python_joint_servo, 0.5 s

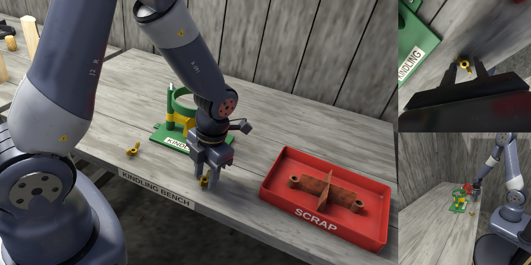R joints 7 33 112 0 35 -6, 400 -43 800, 1 0 -100, -3 -100 0, 42. Torso joints 437. Base. Camera 21 -398 1322, 56 58 -60, 76 -64 8
arm.servo_j([0.128, 0.569, 1.957, 0.003, 0.606, -0.100])
arm.gripper.move(0.042)
torso.move(0.437)
base.move(0.000, 0.000, 0.000)

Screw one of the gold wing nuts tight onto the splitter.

arm.servo_j([0.126, 0.592, 1.960, 0.003, 0.579, -0.097])
arm.gripper.move(0.002)
